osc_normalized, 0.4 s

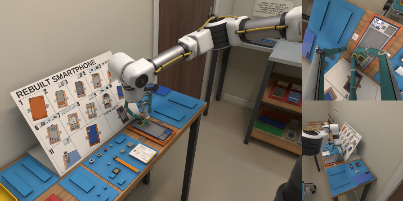R 575 -130 30, -4 -40 -92, 5 91 -40, 38, tips 0 -28 200, 20 13 198, -20 13 198. Base. Camera 149 524 612, 44 -72 -54, -85 -53 1

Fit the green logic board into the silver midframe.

[0.000, 0.003, 0.029, 0.028, -0.006, 0.000, 0.57, 0.000, 0.000, 0.000, 0.021, 0.003, 0.008, -0.024, 0.000, 0.014, 0.000, 0.000, 0.000]
